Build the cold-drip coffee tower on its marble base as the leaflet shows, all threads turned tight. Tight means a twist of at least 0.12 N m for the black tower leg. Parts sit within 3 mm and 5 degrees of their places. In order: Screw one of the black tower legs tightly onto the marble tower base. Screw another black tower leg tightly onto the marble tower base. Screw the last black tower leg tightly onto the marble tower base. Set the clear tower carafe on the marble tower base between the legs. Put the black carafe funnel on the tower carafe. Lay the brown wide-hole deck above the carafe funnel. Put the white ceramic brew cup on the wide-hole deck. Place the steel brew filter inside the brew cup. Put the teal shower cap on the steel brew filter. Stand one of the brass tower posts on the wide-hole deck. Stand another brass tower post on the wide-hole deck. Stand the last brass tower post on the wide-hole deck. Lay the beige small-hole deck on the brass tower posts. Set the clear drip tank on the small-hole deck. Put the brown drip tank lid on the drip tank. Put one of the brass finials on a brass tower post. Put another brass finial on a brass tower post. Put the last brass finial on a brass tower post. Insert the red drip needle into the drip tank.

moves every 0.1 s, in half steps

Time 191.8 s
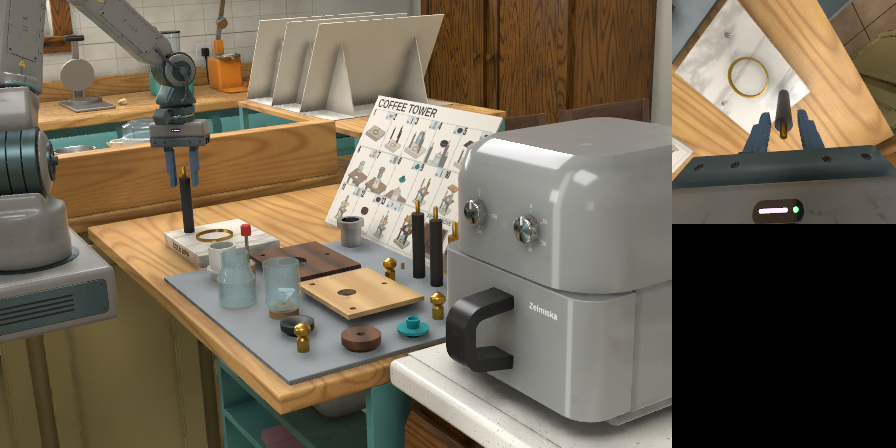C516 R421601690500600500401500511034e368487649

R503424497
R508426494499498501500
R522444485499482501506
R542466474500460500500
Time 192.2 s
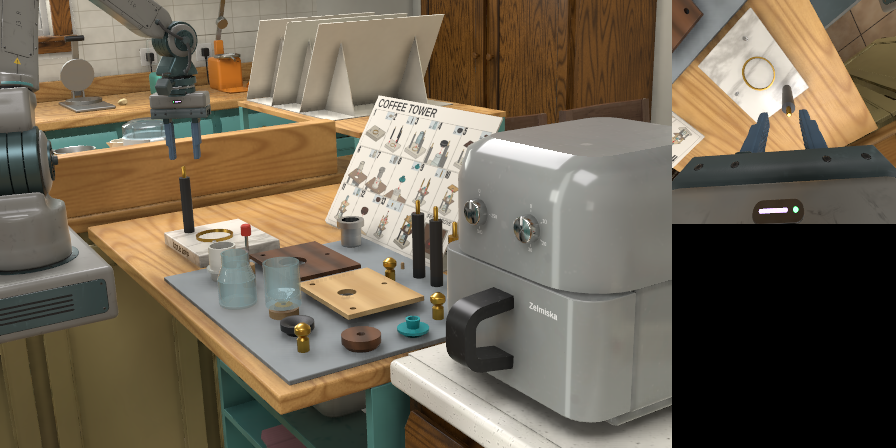C516 R424588688499600500400499503040e368482639

R569486458500440500500
R594496443500430500500
R611502432499422499500
R620504427499414499500
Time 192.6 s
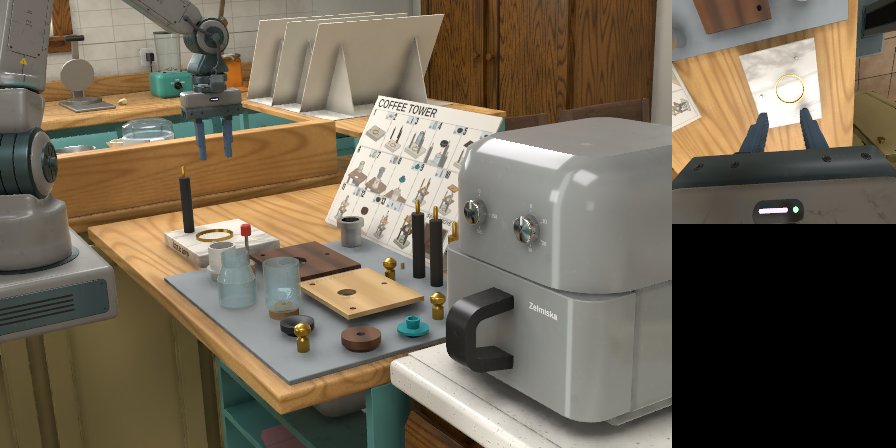C516 R442587677500600499411499455040e378482637

R623504424500408500500
R625504423500406500500
R622504423500406500500
R622502423499406499500
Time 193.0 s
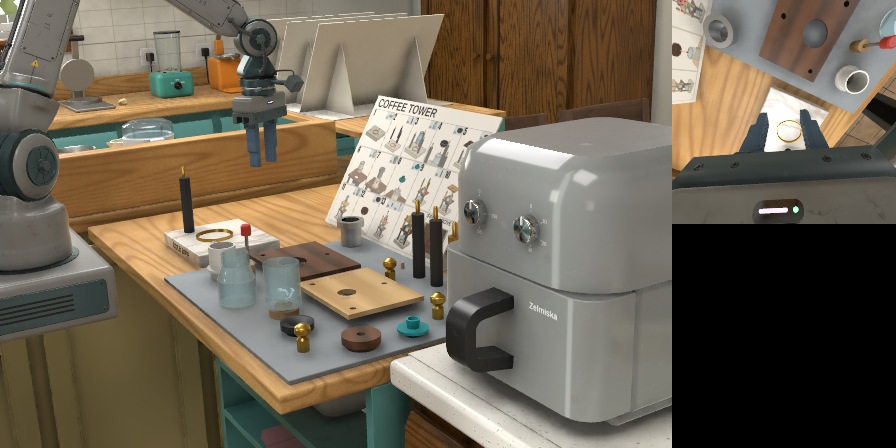C516 R467588662499600500456499410040e393484637

R623502424499404499500
R625504423501404499500
R623504424500406500500
R623504424499406499500e592540477
